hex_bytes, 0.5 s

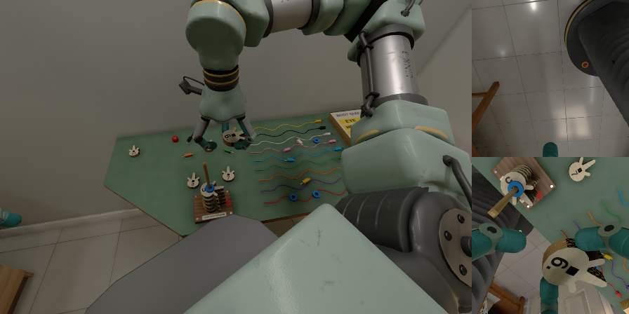R -23 323 315, 1 100 1, 86 -1 51, 48, tips 0 -31 136, 28 15 137, -28 15 136. L -381 258 55, 0 100 0, 83 0 56, 142, tips 0 82 147, 71 -41 147, -71 -41 147. Base. Head -34 50. Camera 598, 0 77 64, 100 0 0

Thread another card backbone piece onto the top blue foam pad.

78C5257CB80080BB63B108008008008008008008008008008007F5802800800800000800800800800800800800800800800800800800800
